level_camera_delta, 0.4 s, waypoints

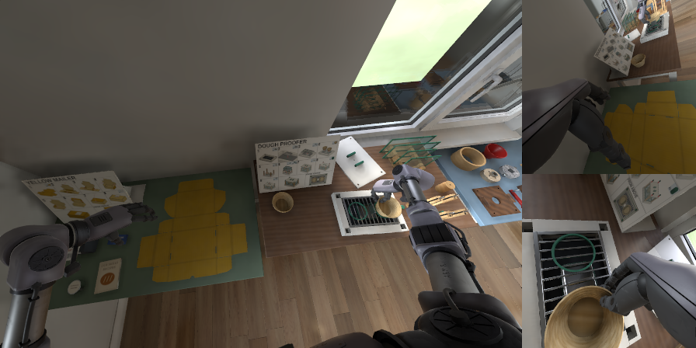R 597 842 283, 28 91 -31, -68 42 60, 3, tips 15 36 125, 21 56 125, 5 53 126, -12 42 56, -28 40 51. L -405 588 99, 0 100 0, -68 0 -73, 96, tips 15 12 123, 26 -105 124, 5 -106 125, -16 -106 122, -40 -102 103. Base. Head -17 63. Camera 1802, 0 89 45, 100 0 0

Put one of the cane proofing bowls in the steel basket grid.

R481463509500504500515t500492500i501508500m500510500r500499504l500499503 L500500500t500500500i500500500m500500500 B500500500 E501500
